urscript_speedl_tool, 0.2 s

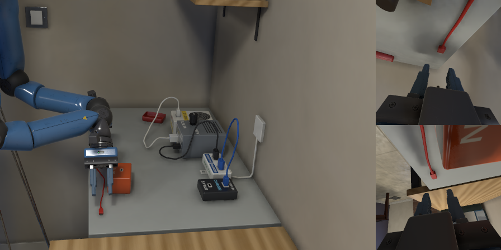R -196 716 1154, 14 73 -67, 98 -3 17, 35. L -287 719 1597, -15 64 76, -98 3 -21, 38. Base. Camera 782, 3 39 92, 100 -7 0

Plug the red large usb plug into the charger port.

speedl(in_tool([-0.004, -0.024, 0.016, -0.06, -0.09, -0.16]), a=5) # right
rq_move(161) # right
speedl(in_tool([-0.007, 0.007, 0.009, -0.02, -0.09, 0.16]), a=5) # left
rq_move(153) # left
set_base([0.000, 0.000, 0.00])
